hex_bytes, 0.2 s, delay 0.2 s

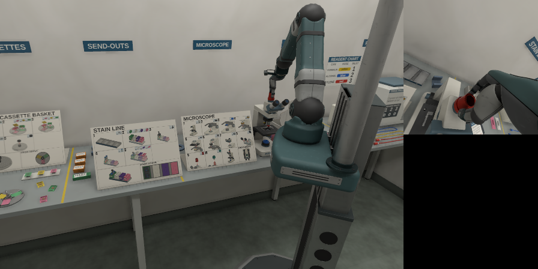R 417 429 1458, 1 100 1, 6 -1 100, 22, tips 16 20 124, 15 70 126, 7 45 70. Base. Camera 796, 1 43 90, 100 -3 0

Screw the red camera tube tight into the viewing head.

800800800800800800ED07E584D80181D7BD803800800800800800800
